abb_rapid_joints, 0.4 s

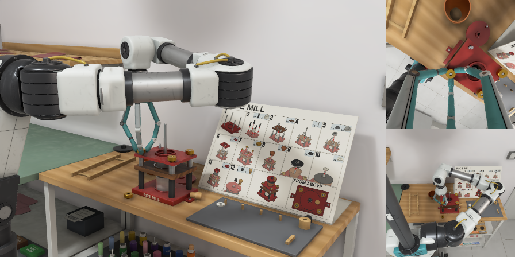R joints 96 54 -81 123 -84 101 -24, 386 -174 137, 2 -4 -100, 5 -100 4, 19, tips 0 -15 198, 14 8 199, -13 9 198. Torso joints 326. Base. Camera -531 -906 471, 83 50 -22, 52 -85 2
MoveAbsJ [96.2,54.5,-80.6,123.0,-84.1,101.0,-23.7], vmax, fine, tool0;
g_MoveTo 19.1;
Set_thumb [0.0,-15.5,198.1];
Set_index [14.4,8.5,198.6];
Set_middle [-12.6,9.1,198.4];
Set_torso [325.9];
Set_base [0.0,0.0,0.0];

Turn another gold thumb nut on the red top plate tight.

MoveAbsJ [97.0,54.7,-81.4,123.2,-83.9,100.2,18.7], vmax, fine, tool0;
g_MoveTo 4.2;
Set_thumb [0.0,-1.7,193.7];
Set_index [-4.4,-3.1,190.5];
Set_middle [2.5,-4.4,191.4];
Set_base [-0.1,0.0,0.0];
